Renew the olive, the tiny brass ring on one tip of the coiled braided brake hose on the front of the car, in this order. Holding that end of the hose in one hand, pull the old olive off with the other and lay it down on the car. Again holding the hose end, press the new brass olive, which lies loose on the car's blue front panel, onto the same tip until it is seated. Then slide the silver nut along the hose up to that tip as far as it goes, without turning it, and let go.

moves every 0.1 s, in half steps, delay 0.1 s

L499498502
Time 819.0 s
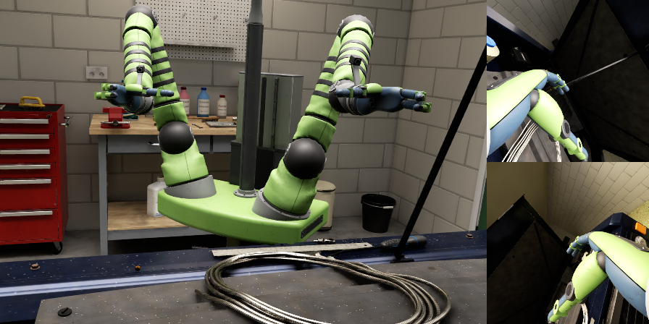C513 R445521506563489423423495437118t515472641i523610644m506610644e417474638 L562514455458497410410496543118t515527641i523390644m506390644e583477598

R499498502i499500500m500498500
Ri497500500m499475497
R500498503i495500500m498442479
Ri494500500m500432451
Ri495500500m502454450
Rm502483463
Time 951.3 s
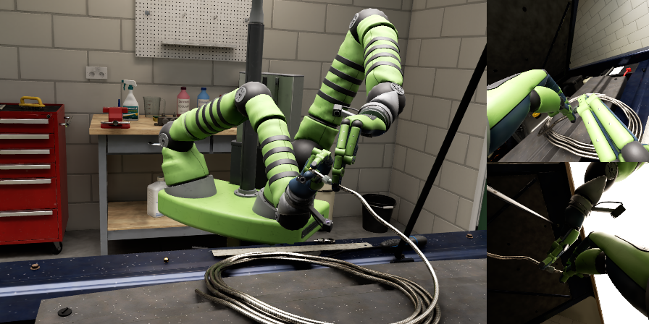C513 R534548448473473407544411513000t516533646i516553643m506534576e509528569 L544550441467584457534554577000t514467646i514450644m507464566e585476569

R495494506
R495494506
Rt498510499m500500496
hold
hold
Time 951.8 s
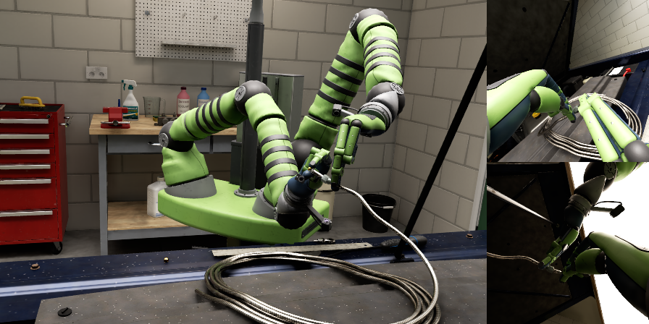C513 R533548449473473407544411513000t516533646i516553643m506534576e509527569 L544550442467584457534554577000t514467646i514450644m507464566e585476569

R500496503t499505500i500495498m500500498
R502498501t501500500i500499500m500500501
Rt500499500i500501500
R503500500t500499500i500502500
Rt499498500i500502499m500500499
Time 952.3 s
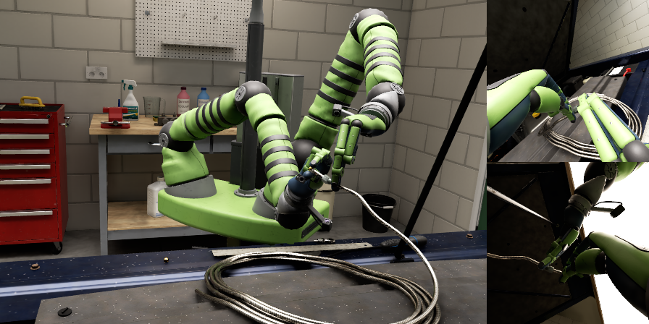C513 R533548449473473407544411513000t517532646i516554644m506534577e509527569 L544550442467584457534554577000t514467646i514450644m507464566e585476569

Rt499497500i500502499
Rt499488501i500508500m500500501
Rt498487501i499507501m500500502
R505502497500494497500t498491500i499503501m501500503
R512504489501490493500t499497499i500499500
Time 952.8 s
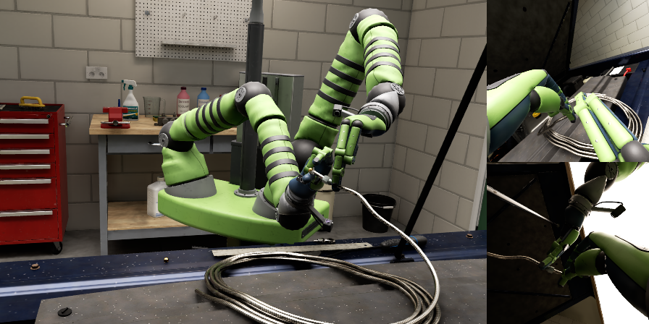C513 R534548448473473408544411513009t516523647i515562644m506533578e509528569 L544550441467584457534554577000t514467646i514450644m507464566e585476569

R518508484502488491500t499500500i500498500
R519508482501488493500
R520508485501492496500t499499499m500501502
R517506488
R513504493
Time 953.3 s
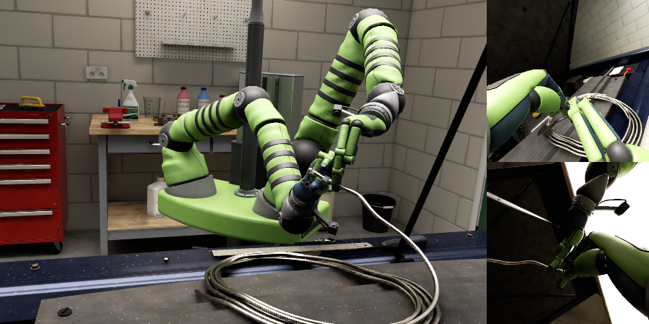C513 R537550445478475406539409515010t517522647i515561644m507533580e509531566 L544550441467584457534554577000t514467646i514450644m507464566e585476569

hold
Rm499500502
Lt503469495i505527486
Lt503467495i505528485
Lt503465494i505530484
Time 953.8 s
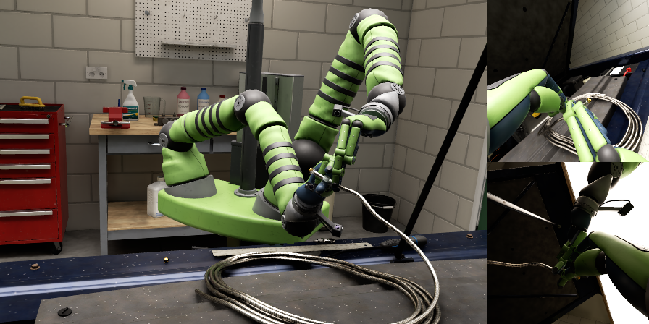C513 R539551444479475405539409515008t517524647i515561644m506533581e509533565 L544550441467584457534554577000t514467646i515450644m507464566e585476569

R500498503501502506500t499505498i500494500
R500498503503504512500 Li504530483
R500498503505504517500t499505498i500494499
Rt498496499i500493499
R500498503t499501499i501496499
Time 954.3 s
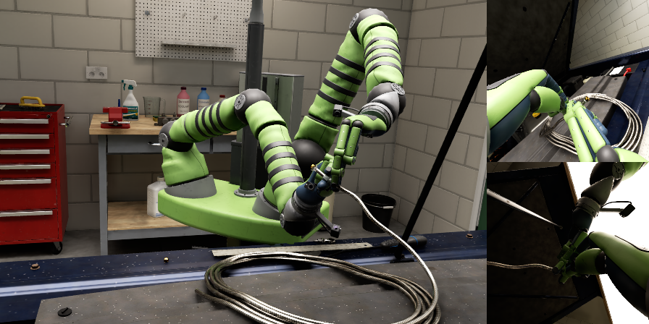C513 R539551444479475406543411513000t517532646i515559645m506533582e509532566 L544550441467584457534554577000t515467646i516450644m507464566e585476568

Rt499507499i502491497m501500498
Rt499514498i502486494m501500497
Rt499517498i502483493m501500496
Rm500500496
Rm500500496
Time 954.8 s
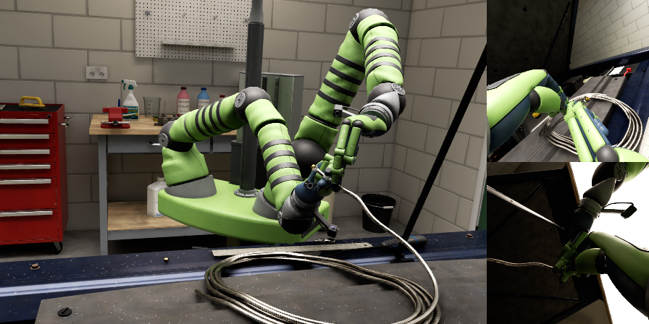C513 R539551444479476405546412512000t517534646i515557644m506534580e509531566 L544550441467584457534554577000t515467647i516450644m507464566e585476568

Rm500500496
Rm500500496
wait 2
R498496506
R493494509t501515499m501500496e507496508
R487492513
R486490514
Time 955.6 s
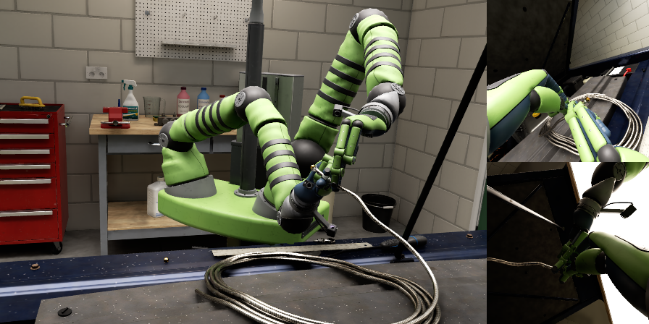C513 R538550444479476405546412512000t517534646i515557644m507534577e509531567 L544550441467584457534554577000t515467646i516450644m507464566e585476569

R485488516 Lt502473496i503524488
R483488515 Lt501481498i502518492m500499499
R483490515 Lt501485498i502515493
R483490515
R483490515
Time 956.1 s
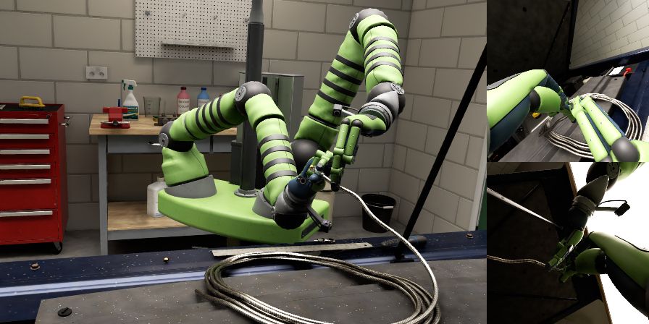C513 R535549446479476405546412512000t517534646i515557644m507534577e509528569 L544550442467584457534554577000t516468646i516450644m506463566e585476569

R486488514
R488492511 Li501515494m500501500
hold
Lt500482499i501516493
Rm500500496 Lt501479498i503519491m501500500
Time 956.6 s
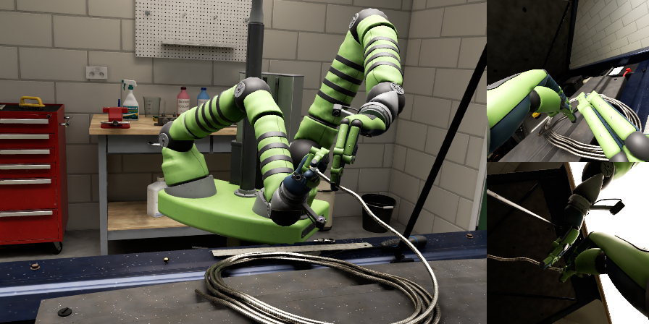C513 R533548448479476405546412512000t517534646i515557644m507534577e509525570 L544550442467584457534554577000t515468646i515450644m506464566e585476569

Lt501475497i503522489
Lt502472496i504525487
hold
Rm500500496 Lt501469495i495526486
Lt503466494i504530483
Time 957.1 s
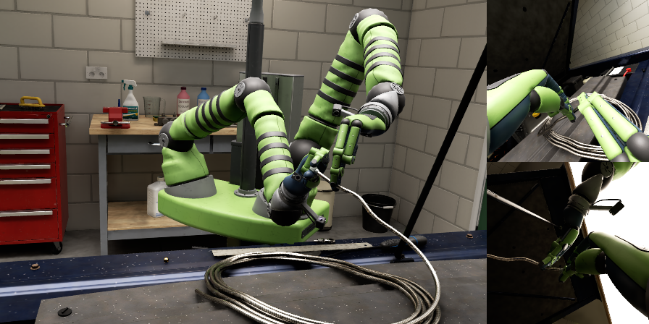C513 R533548448479476405546412512000t518534646i515557644m507534575e509525570 L544550442467584457534554577000t514466646i514450644m507464566e585476569

hold
Rm500500496
R496496505
R495494506
Rm501500496
hold
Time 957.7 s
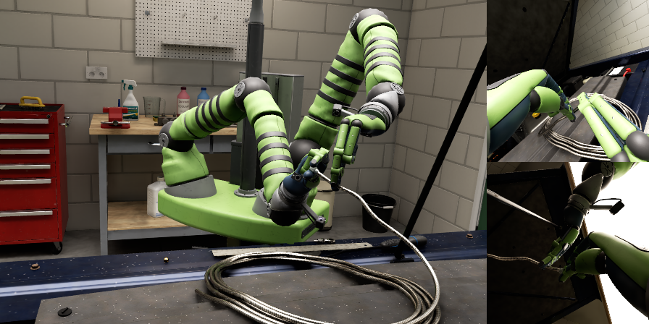C513 R533548448479476405546412512000t518534646i515557644m506534572e509525570 L544550442467584457534554577000t514466646i515450644m507464566e585476569

hold
R498496503t499511499i501488496
R499496502t499504500i500496499m500500499
Rt500499500i500501500m499500500
Rt500499500m499500500
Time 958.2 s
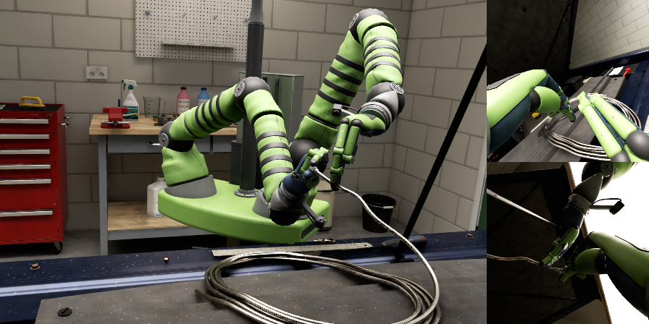C513 R533548448479476405546412512000t518533646i515558644m507533571e509525570 L544550442467584457534554577000t514466646i515450644m507464566e585476569

Rt500498500i500502499m501500500
R499498504t499498500i500502499m501500500
Rt499492501i500505500m501500501
R500498503499500502500t497486500i500506500m500501504
R500498503t496485500i500503500m500501505
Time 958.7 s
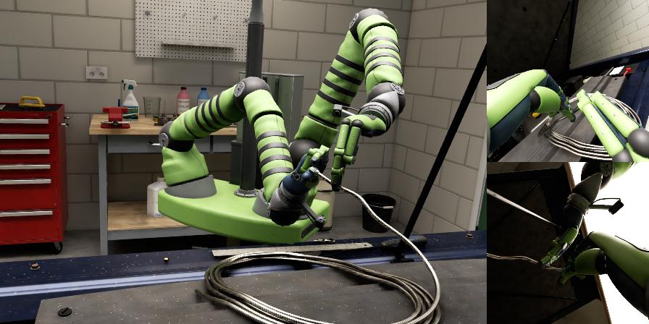C513 R533548448479476405546412512005t518528647i515563644m507533572e509525570 L544550441467584457534554577000t514466646i515450644m507464566e585476569

Rt497493500i500499500m500501505
Rt498499500m500501505
Ri500498500m500500503
R495496506m500500503
R487492513m500500503
R481488518t499500499m500500504
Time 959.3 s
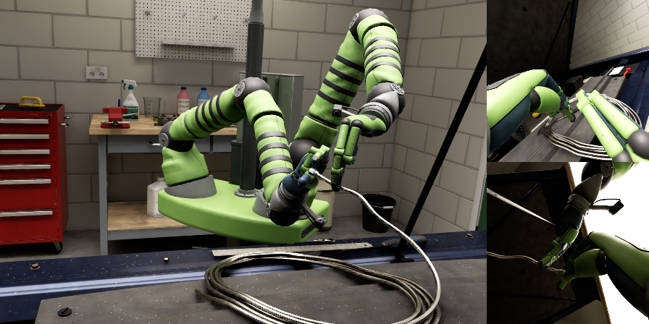C513 R532548448479475405547412513013t516519647i515563644m506533577e509525570 L544550441467584457534554577000t514466646i515450644m507464566e585476569

R475486521
R474486520m500501503
R474486520
R479488517
R487490513
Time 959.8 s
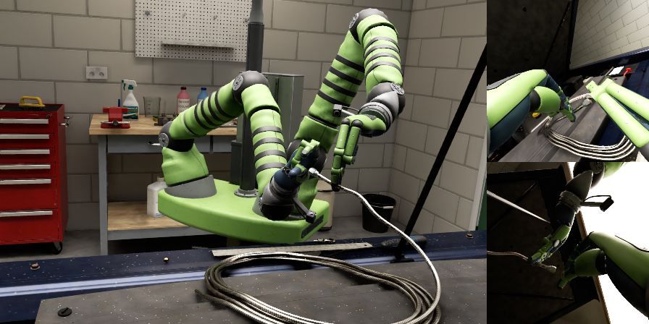C513 R528545452479475405547412513011t517522647i515563644m506533580e507521572 L544550441467584457534554577000t514466646i515450644m507464566e585476569

Rm500500502
hold
hold
R485488522
R470478540 L499500504498500499500
R452466564 L502514504495504493500
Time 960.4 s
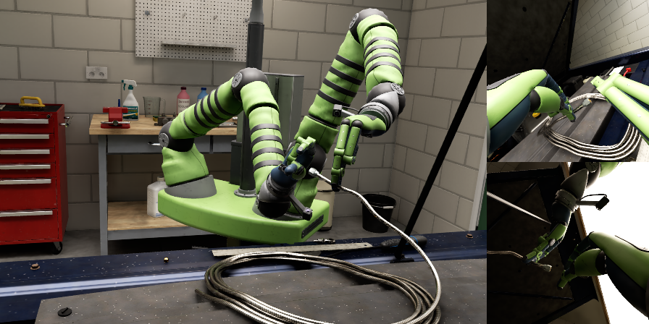C513 R526544454479475405547412513011t517522647i515563644m506533581e507519573 L544550441467584457534554577000t514466646i515450644m507464566e585476569

R439460579 L503532505489508488500
R430458590 L508554506485512480500
R423460597 L509570507479516475500
R417464600e471428559 L509578507477518471500
R416464602t499497498 L511582509475518470500
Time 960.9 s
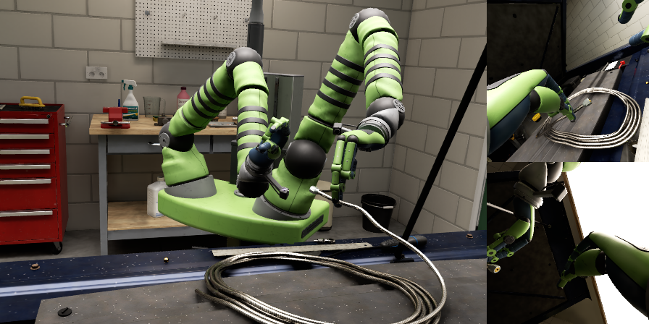C513 R513537469479475405547413513011t517522647i515563644m506533581e502505582 L546559442473583451545556570000t514466646i515450644m507464566e584476565

R416466602 L511584509475518470500
R418466599 L511584509477518471500
R430472585 L511576506479516475500
R445478566 L508566506482512481500
R466486542 L506552505488508486500
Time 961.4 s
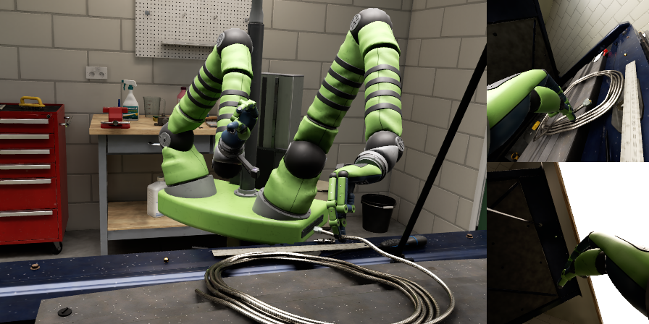C513 R497531488479475405547412513009t517524647i515563644m506533581e494492593 L548575442482579441563555555000t514466646i515450644m507464566e582477554

L503544505
L500536503
L500534503
L499526502
L500518503
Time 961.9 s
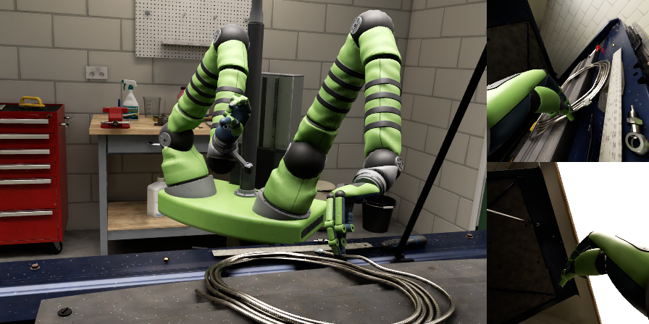C513 R494530491479475405547412513009t517525647i515563644m506534581e492489596 L549584442484578439567553551000t514466646i515450644m507464566e581479546

L498508503
hold
hold
hold
L499498502
L499496502t503477497i503522489m500501502
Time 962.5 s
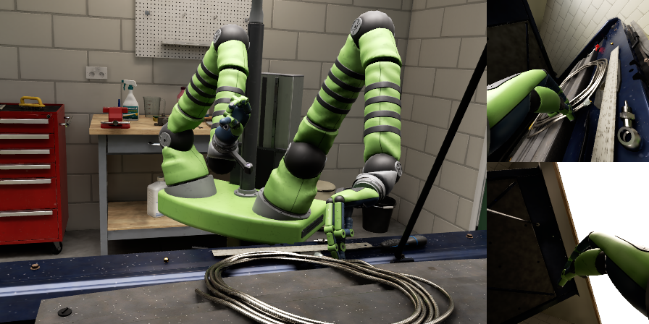C513 R494530491479475405547412513009t517525647i515563644m506534581e492489596 L549586442484578439567554551000t514466646i515450644m507464566e580480544

Lt502496500i501505496m500502509
Lt501508500i499494499m500501509
Lt499509500i496492500m500501512
Lt499510500i498492501
Lt498505500i498494501m500500507
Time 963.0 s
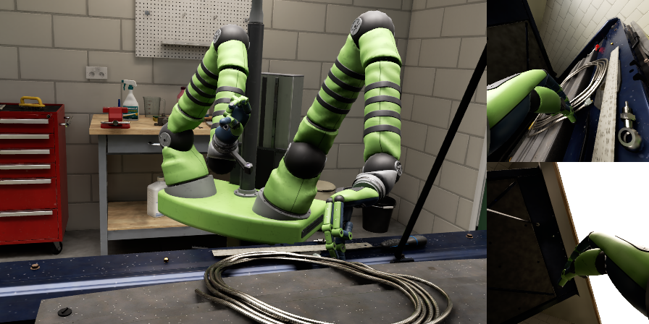C513 R494530491479475405547412513009t517525647i515563644m506534581e492489596 L549586442484578439567553551000t516472647i516446643m506466574e580480544

Lt499501500i499496501m500500503
Rm500500502 Lm500500503
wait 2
L501488511i500499500
L503478518i499500500
L504468524i500501500
L506464525i501502500
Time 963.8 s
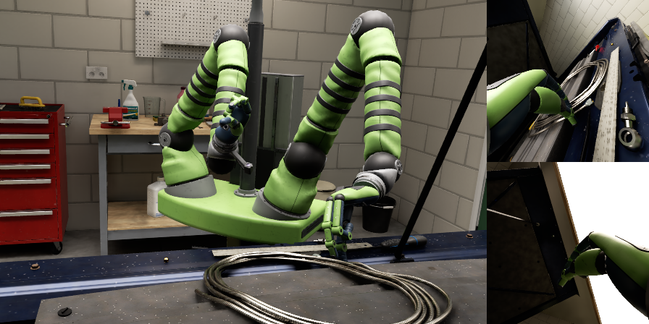C513 R494530491479475405547412513009t517525647i515563644m506533582e492489596 L549585443484578439567553551007t516476647i515440644m506467579e581479546

L506462528
L508458532
L510446542
L513432551
L515422558
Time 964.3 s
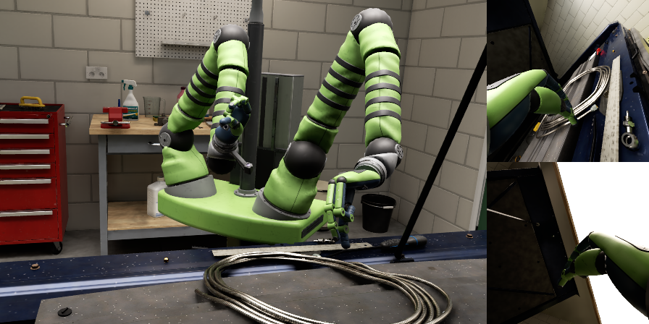C513 R494530491479475405547412513009t517525647i515563644m506533582e492489596 L551577449484578439567553551006t516476647i516442644m506467579e583477557

L515418558t499500499
L514428552m500499503
L511440544
L506462528
Lm500500502
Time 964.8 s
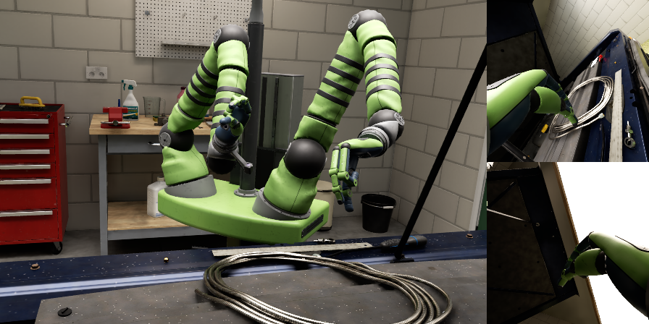C513 R494530491479475406547412513009t517525647i515563644m506533582e492489596 L554563459484578439567554551005t516474646i516442644m506466580e586476580

Lt499502499
hold
hold
hold
hold
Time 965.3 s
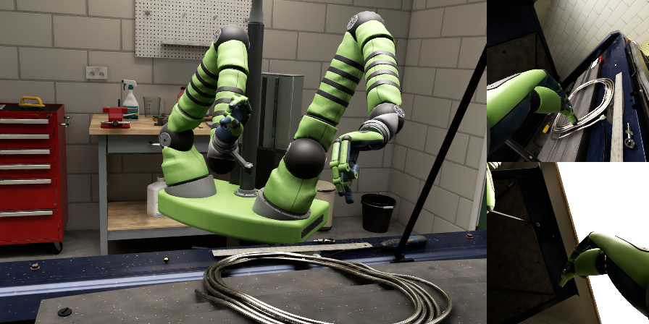C513 R494530491479475405547412513009t517525647i515563644m506533582e492489596 L554561461484578439567553551004t517473646i516442644m506466581e586476583

hold
hold
hold
Lm500500502
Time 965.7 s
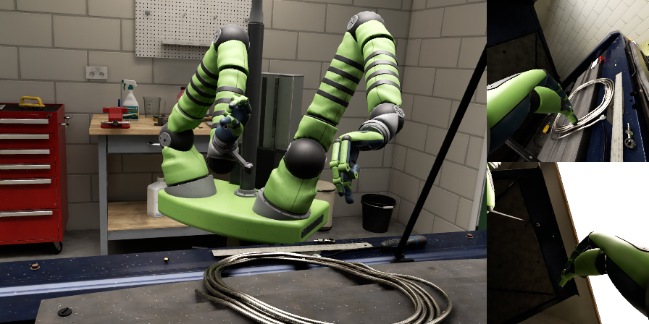C513 R494530491479475405547412513009t517525647i515563644m506533582e492489596 L554561461484578439567553551004t517473646i516442644m506466581e586476583

hold
Rt498494499
hold
hold
hold
hold
hold
hold
hold
Lt499503498
hold
hold
hold
hold
Rt499497498
hold
hold
Lt498506499
hold
hold
hold
hold
hold
hold
hold
hold
hold
hold
hold
hold
hold
hold
hold
Lm501500500
Lm501500500
Rt499494499 Lm500499500
Lm499500500
hold
hold
hold
hold
hold
hold
hold
hold
hold
Lt499505500
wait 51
Rt499496498
hold
hold
hold
hold
hold
hold
hold
hold
hold
hold
hold
hold
hold
hold
hold
Rt498494499m500501500
hold
hold
Rm500500501
hold
hold
hold
hold
hold
hold
hold
hold
hold
hold
Rt499496498
done
